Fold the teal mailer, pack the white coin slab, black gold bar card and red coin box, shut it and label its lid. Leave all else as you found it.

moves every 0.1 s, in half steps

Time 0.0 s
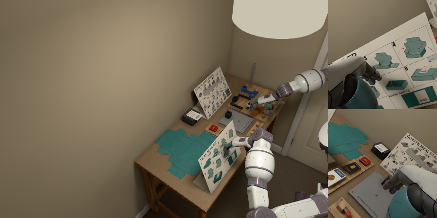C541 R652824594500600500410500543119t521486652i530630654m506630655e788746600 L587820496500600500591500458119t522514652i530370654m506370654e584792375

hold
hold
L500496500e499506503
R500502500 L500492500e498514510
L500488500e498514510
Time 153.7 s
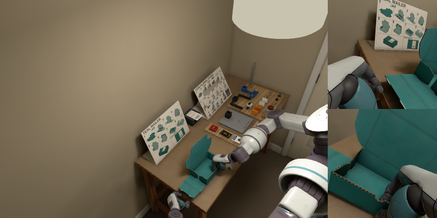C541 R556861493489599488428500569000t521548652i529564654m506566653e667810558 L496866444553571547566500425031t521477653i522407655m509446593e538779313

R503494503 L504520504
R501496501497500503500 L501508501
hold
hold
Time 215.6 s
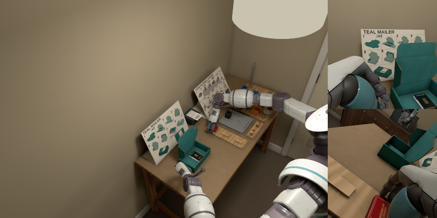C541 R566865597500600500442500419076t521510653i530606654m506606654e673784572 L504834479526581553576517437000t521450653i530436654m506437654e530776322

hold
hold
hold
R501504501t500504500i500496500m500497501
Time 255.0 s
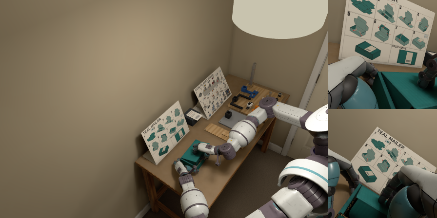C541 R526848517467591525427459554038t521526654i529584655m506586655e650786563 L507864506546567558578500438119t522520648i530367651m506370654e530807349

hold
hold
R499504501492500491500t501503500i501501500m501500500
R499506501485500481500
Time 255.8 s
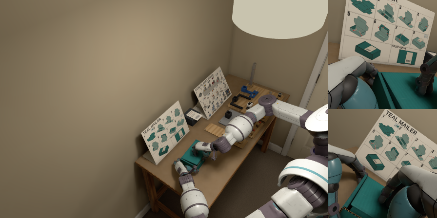C541 R528850516489599509421486560039t521527653i530585655m506587655e648781564 L508864506546567558578500438119t522520648i530367651m506370654e530807349

R501504499480500475500t500504499i500498499
R501504499481500476500t500505499m500498499
R501506499483500478500t500502500i499501500m500500499
R500506500484500479500m500501500
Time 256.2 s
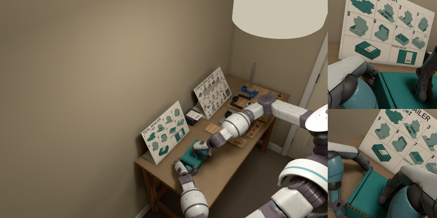C541 R529850515503600498420503560034t522531653i530585654m506585654e646780563 L508864506546567558578500438119t522520648i530367651m506370654e530807349

R500506500485500481500e485488495
R500506500487500482500i500501500
Ri500501500
hold
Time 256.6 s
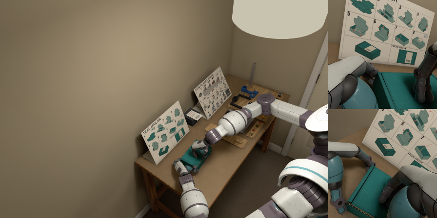C541 R529850515513599490421517560037t521530653i529587655m506587654e643778562 L508864506546567558578500438119t522520648i530367651m506370654e530807349

R501508499 Lt497476504
hold
Ri501499500
hold
Ri501499500
Rt500502500i500497500m500498500 Lt500488503i500512504m500507501
Rt500505499 Lt501500500i500500501m500501500
Rt501513498i500492499m500496499 Lt500501500i500500499m500499500
Rt502520495i500488497m500494498 Lt500500499i500501500
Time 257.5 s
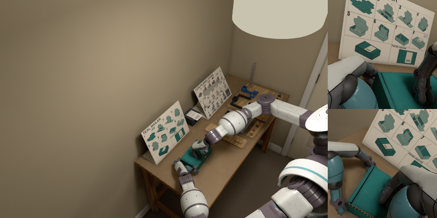C541 R529851515513599490421517560032t522533653i530585654m506585654e643778562 L508864506546567558578500438119t522522648i530363650m506369654e530807349

Rt501515496m500494498 Lt499500500i500502500m500499500
Rt499490502i500506501m500502501 Lt499500499i500500499m500499499
Ri500509503 Lt500504497i500496497m500495497
Rt499485504 Lt502508494i500490493m500488493
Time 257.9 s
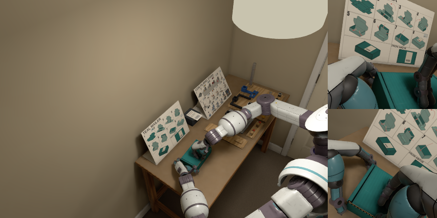C541 R529851515514599490421517559017t522542651i530578653m506581653e643778562 L508864506546567558578500438119t522523647i530364649m506368654e530807349

Ri500506502 Lt503512492i500486490m500488491
Lt498510493i500488491m500488491
Ri500506501 Lt498505497i500493496m500491493
Ri500507501 Lt497500500i500498500
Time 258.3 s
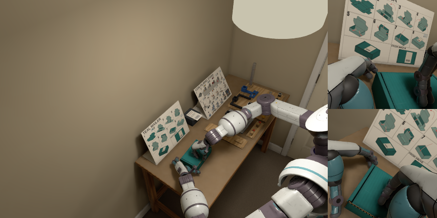C541 R529851515513599490421517559031t521531653i530581654m506584654e643778562 L508864506546567558578500437119t523536638i530350639m506354644e530807349

Lt499499501
Ri500508501
R500492503 Li500501500
R500472503
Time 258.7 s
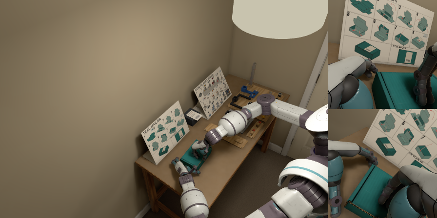C541 R529851515513599489421517559032t521531653i530583654m506584654e643778562 L508864506546567558578500437119t521535639i530349640m506350641e530807349

R506458516505500506500i500503501 L494488487500498500500
R522460539513500518500i500497500 L484464461500494500500
R538466560523500528500i500496500e572484540 L469446436
R545468567525500534500i500496499e584488542 L458438427499502501500
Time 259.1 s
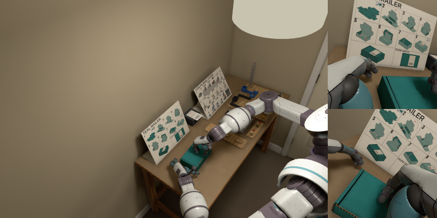C541 R531844520506600495420508560034t521531653i530587655m506584654e651775567 L505860501545567559580500439119t521535639i530350640m506350641e530802343

R543470569525500534500e587492537 L456444443497514506500
R540474571524500532500e590502531 L469458469494526511500
R537478580524500532500e592506527 L485470492494534514500
R536482594523500531500e595508525 L491472502492536515500
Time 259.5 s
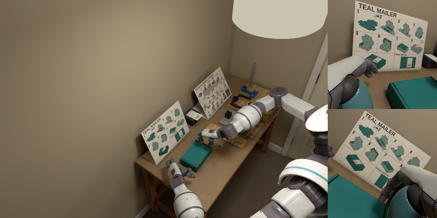C541 R540836537481597515422476558032t521531653i530584654m506584654e669774574 L498850491548572550570503429119t521535639i530350640m506349641e526792339

R532488606521502527500e591506520 L496472504492536515500
R527494613516504521500e581502515 L497472506492536515500
R520502617512504516500e572500511 L497474506492536515500
R517506620508502512500e565500509 L494476505492536515500
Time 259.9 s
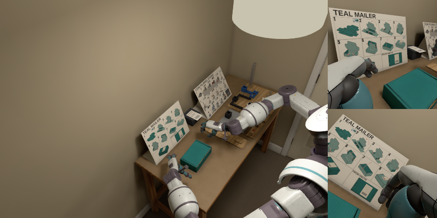C541 R545834559467591526429458556032t521531653i530584654m506584654e685774577 L498844491550580534550506413119t521535639i530350640m506349641e524792345

R514506620508502512500e556500506 L496474504492536515500
R515508618507504510500e549502504 L497476503491536517500
R515506618509504510500e542502502 L496472504491536517500
R515506618508504509500e538504500 L498474504492536515500
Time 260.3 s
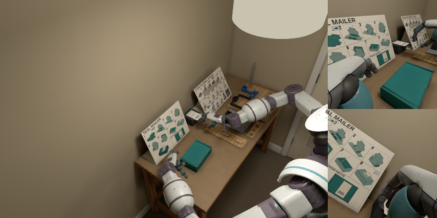C541 R547835580462587531432451555032t521531653i530584654m506584654e695774578 L496840491547586519529505405119t521535639i530350640m506349641e520792353

R514508617507502510500e534508499 L498478504492536515500
R513506618508502512500e528510499 L497476506492536515500
R511504593507502510500 L500480508492534518500
R507504550504502504500 L505482514496534520500
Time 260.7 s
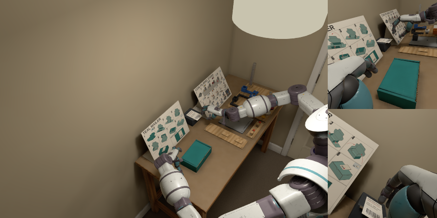C541 R549836604457583536436444553032t521531653i530584654m506584654e701775578 L496836491541591504504502400119t521535639i530350640m506349641e517790362

L510488520500534521500
L512492525505532523500
L514498528506532522500e494496535
L514496530507532523500
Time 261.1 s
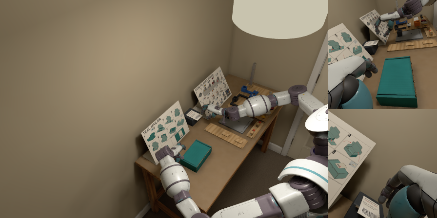C541 R550837607457582537437443553032t521531653i530584654m506584654e701775578 L497834495527596497481502402119t521535639i530350640m506349641e516790370

L515496532507532523500
L517500531506530524500
L516498529507530523500
L514496528507532523500
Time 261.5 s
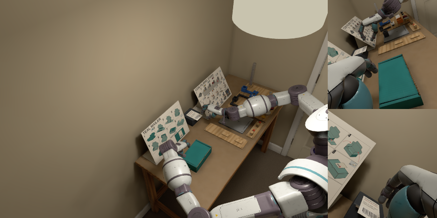C541 R550837607457582537437443553032t521531653i530584654m506584654e701775578 L500834502510599498460502408119t521535639i530350640m506349641e515789376

L510500520505526517500
L508500512
hold
hold
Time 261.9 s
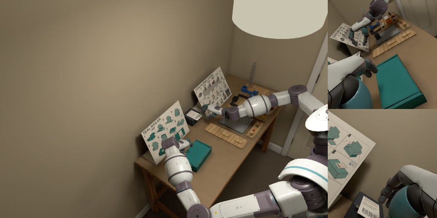C541 R550837607457582537437443553032t521531653i530584654m506584654e701775578 L501833505500600500447500415119t521535639i530350640m506349641e515790379

hold
hold
hold
Lt500498502i500502503m500501501
Lt503492506i500509508m500506505
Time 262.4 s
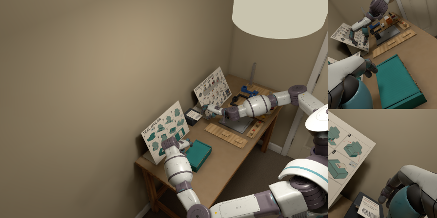C541 R550837607457582537437443553032t521531653i530584654m506584654e701775578 L501833505501600500447500415119t521535640i530350640m506350641e515790379

Lt499485510i500518512m500511509
Lt499482510i500513509m500511509
Lt502486507i500512506m500515509
Lt501492503i500507503
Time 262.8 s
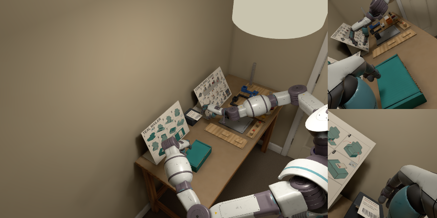C541 R550836607457582537437443553032t521531653i530584654m506584654e701775578 L501833505501600500447500415119t521518651i530365651m506362651e515790379

Li500505502
hold
Lt499499500
hold
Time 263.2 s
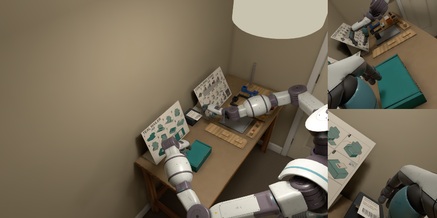C541 R550836607457582537437443553032t521531653i530584654m506584654e701775578 L501833505501600500447500415119t522514652i530370653m506369654e515790379

hold
hold
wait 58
R481526517507500507500 Lt500492501i500505501m500502500
R464554532512500516500 Lt500489501i500508501m500506500
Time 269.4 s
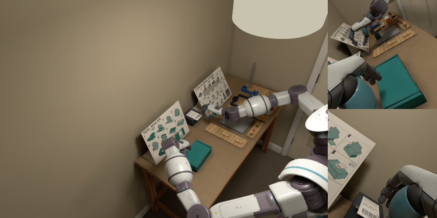C541 R549837608455581539438441552032t521531653i530584654m506584654e700777578 L501833505501600500447500415119t522512652i530371654m506370654e515789379

R459576535515500519500e462586473 Lt500487501i500511501m500509500
R463566531515500519500e466578471 Lt500488501i500510500m500511500
R475546520512500513500e471556477 Lt500489500i500510500m500511500
R487532512e481534485 Lt500488500i500510500m500511500
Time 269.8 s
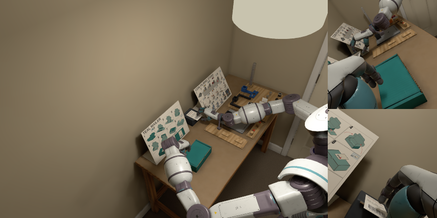C541 R541850615447572545445431547032t521531653i530584654m506584654e693791573 L501834505501600500447500415092t522496653i530385655m506382654e515790379

R494512505 L501498499t500488500i500511500m500511500
Lt500488500i500511500m499511500
Lt500489500i500511500m499511500
Lt500491500i500511500m500511500
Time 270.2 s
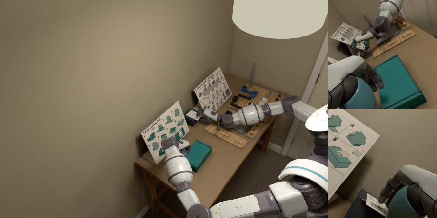C541 R541851616446571546446429546032t521531653i530584654m506584654e692793572 L501833505501600500447500415065t522482653i529399655m506396654e515790379

Lt500492500i500511500m500511500
Lt500492500i500511500m500511500
Lt500492500i500511500m500511500
R499500501t500503500i500499500m500498500 Lt500491500m500511500
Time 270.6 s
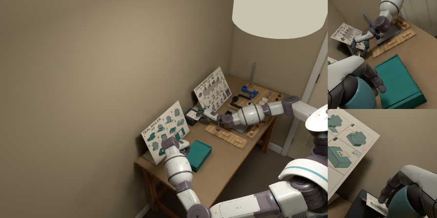C541 R540851616446571546446429546032t521531653i530584654m506584654e692793572 L501833505501600500447500415044t522474653i529411655m506408654e515790379

R488502508t500506500i500496500m500495500 Lt500492500i500506500m500510500
R481502515 Lt500498500i500504500m500505500
R481502515t500505500i500496500m500495500 Lt500497500m500504500
R488500511t500505500i500496500m500495500 Lt500497499i500504499m500501500
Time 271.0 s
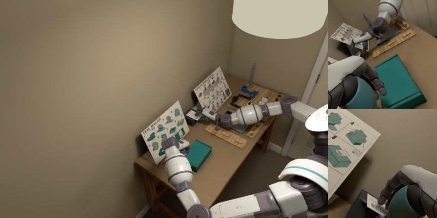C541 R538852618446571546446430546022t522537653i530580654m506579654e689794571 L501833505501600500447500415028t522467653i529419655m506418654e515790379

Rt500505500i500496500m500495500 Lt500501500i500501500
R499498501t500505500i500496500m500495500 Lt500501500
R500498500t500505500i500496500m500495500 Lt500495499i500503499m500502499
R500498500t500505500i500496500m500495500 Lt500499500i501500500m500501500
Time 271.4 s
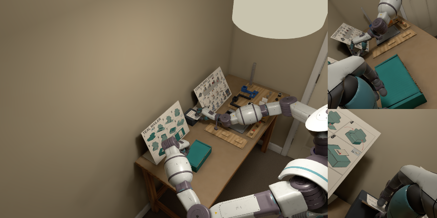C541 R537851618446571546446429546011t522543654i530576654m506573655e689794571 L501833505501600500447500415025t522465653i529421655m506419654e515790379

R500498500t500505500i500496500m500495500 Lt500497500i500502500m500501500
Rt499505500i500496500m500495500 Lt500502501i500498501m500499501
Rt499505499i500496500m500500499
Rt500500499i500495500m500500499
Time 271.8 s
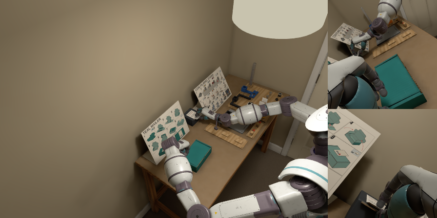C541 R537851618446571546446429546002t521548654i530571655m506570655e689794571 L501833505501600500447500415024t522464653i530421655m506420655e515790379

Ri500495500
Rt500503499i500499499m500497499
Rt500508498i500498498m500496499
Rt500509498i500498498
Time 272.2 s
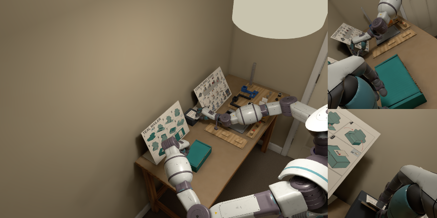C541 R537851618446571546446429546001t521549653i530570654m505570654e689794571 L501833505501600500447500415024t522464653i530420655m506420655e515790379

Ri500496498
Rm501496499
Rt501505499
Ri500496499
Rm500496498
R500498500
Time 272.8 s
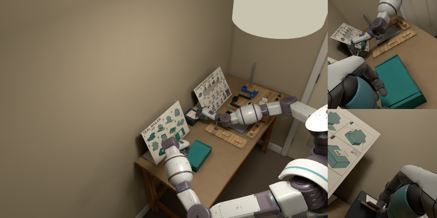C541 R537851618446571546446429546000t522550653i530570654m506570655e689794571 L501833505501600500447500415024t522464653i530420655m506420655e515790379

R501490499
R503476497
R506458495e512472513
R507442493499500499500e515458519
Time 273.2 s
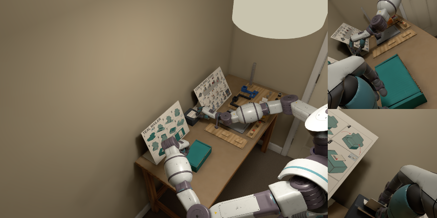C541 R538845618446571546446429546000t522551653i530569654m506568654e690791573 L501833505501600500447500415024t522464653i530420655m506420655e515790379

R506430495496500496500e513446520
R502446496495500494500
R500472500
hold
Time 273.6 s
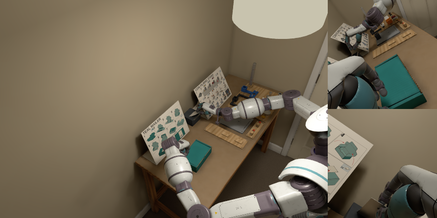C541 R539837617449573544444432548000t522551653i530569654m506568654e692783575 L501833505501600500447500415024t522464653i530420655m506420655e515789379

hold
hold
hold
R530472476
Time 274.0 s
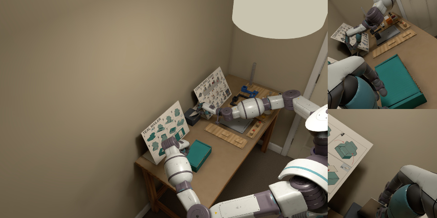C541 R539837617448573544444432547000t522551653i530569654m506568654e692783576 L501833505501600500447500415024t522464653i530420655m506420655e515790379

R556450452e565468512
R577444433e581464513
R576464420499498499500e575474505
R557484405e555492501
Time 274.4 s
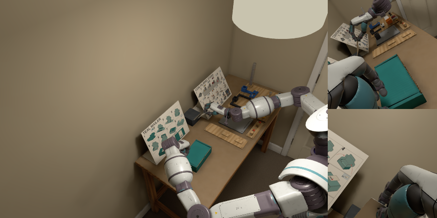C541 R553827603448573544444432547000t522551653i530569654m506568654e706778577 L501833505501600500447500415024t522464653i530420655m506420655e515790379

R531490394500498500500e526502498
R503500384500498500500e494516497
R484502385501498501500e472524496
R473500384503496503500e456528494
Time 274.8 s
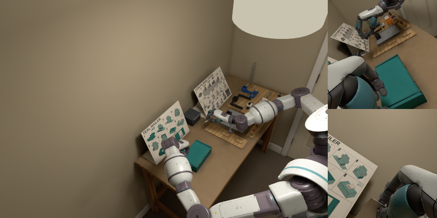C541 R554826584447573544444431546000t522551653i530569654m506568654e707780577 L501833505501600500447500415024t522464653i530420655m506420655e515790379

R472504382503496503500e448534490
R473502384503498503500e444534489
R473502384503498503500e438536486
R473504384503498503500e436538483
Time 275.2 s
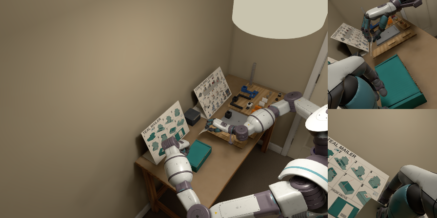C541 R548827558444570544445429544000t522551653i530569654m506568654e696787575 L501833505501600500447500415024t522464653i530420655m506420655e515790379

R473506384503496503500e433542480
R473508384503496503500e429542475
R473510387503496503500e426544469
R472508385503498503500e424544464
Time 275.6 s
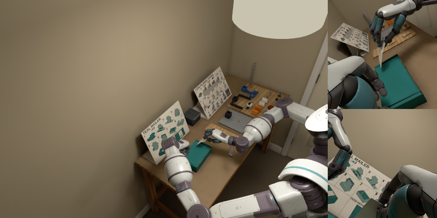C541 R542828535442568544445427541000t522551653i530569654m506568654e683795570 L501833505501600500447500415024t522464653i530420655m506420655e515790379

R476508393503498503500e427542464
R484506428
hold
hold
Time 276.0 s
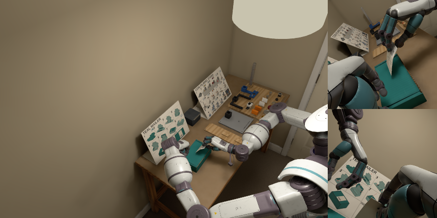C541 R539829522441567545446426540000t522551653i530569654m506568654e672801565 L501833505501600500447500415024t522464653i530420655m506420655e515790379

hold
hold
R472506523500496500500
R448514544500492500500e495482507
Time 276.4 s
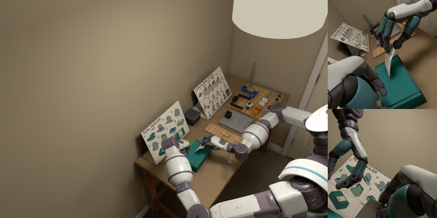C541 R538829524440567544446426539000t522551653i530569654m506568654e673801565 L501833505501600500447500415024t522464653i530420655m506420655e515790379

R441522551t499504499m500497499e491484505
R456528537e487494498
R472532520e492508494
R487528509e497510494
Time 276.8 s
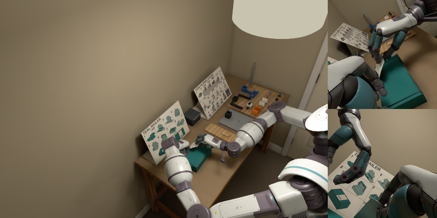C541 R528835532439567542444426538000t521551653i530569654m506567654e670799565 L501833505501600500447500415024t522464653i530420655m506420655e515790379

R503526497e504514496
R515526492e510514496 L501500504
R519528488e513516496 L506510527
R519526488t500503499e512514495 L510516553
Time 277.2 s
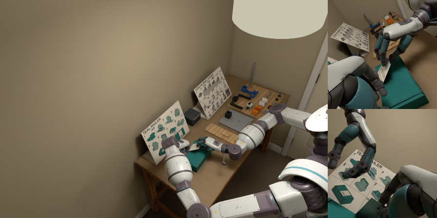C541 R530839530439567542445426538000t521551653i530569654m506567654e671802564 L501834507501600500447500415024t522464653i530420655m506420655e515790381

R518530490t499502499e510516493 L516524569500498500500
R513530494e509516495 L513524571
R509526495i500498500e506512495 L515522570
R506520495e504510496 L514522563500498503500
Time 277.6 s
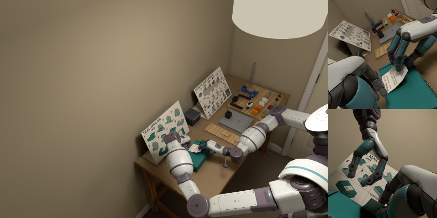C541 R533846529439567542445426538000t521550653i530568654m506567654e673805563 L504839522501600500448500415024t522464653i530420655m506419655e516793394

R503510497e503504497 L511512542
R501506499
hold
hold
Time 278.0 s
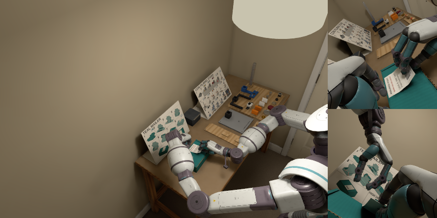C541 R534847528439567542445426538000t521550653i530568654m506567654e673806562 L505840526500600500449499414024t522464653i530420655m506419655e517793399

hold
R502504493500498500500 L534510523
R503506489 L569520546
R505508490 L582532555e514520536
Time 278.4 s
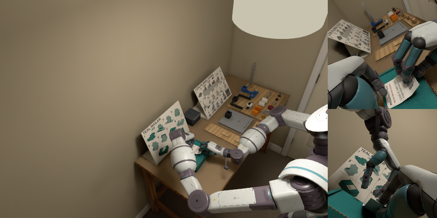C541 R534847527439567542444426537000t521550653i530568654m506567654e673806562 L511842530500600500449500414025t522464653i530420655m506419655e518795401

R503504497 L566532546500500500500e511516530
L540534529
L521536514
L504532504
